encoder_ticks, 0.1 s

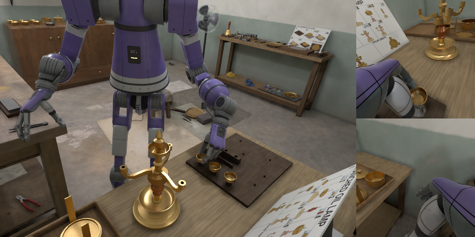R joints -10 27 0 134 7 -70 66, 358 -242 926, 26 33 -91, 79 -62 0, 96, tips 15 -12 123, 21 106 124, 4 106 125, -13 107 122. L joints -16 13 26 107 55 -57 -17, 283 303 802, 4 -40 -92, -100 -10 0, 22, tips 15 -21 124, 15 -72 125, 6 -44 69, -10 -40 61. Torso joints 524. Base. Camera 1003 184 1365, -87 1 -49, -2 100 7
1939,2350,2053,3574,2123,1250,2795,96,15,-12,123,21,106,124,4,106,125,-13,107,122,1865,2199,2340,3267,2679,1402,1855,22,15,-21,124,15,-72,125,6,-44,69,-10,-40,61,524,0,0,2048

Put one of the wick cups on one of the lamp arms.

1939,2350,2052,3574,2123,1250,2795,96,15,-12,123,21,106,124,4,106,125,-13,107,122,1865,2199,2340,3267,2679,1402,1855,7,16,-32,122,17,-61,123,6,-44,66,-10,-41,58,524,0,0,2048
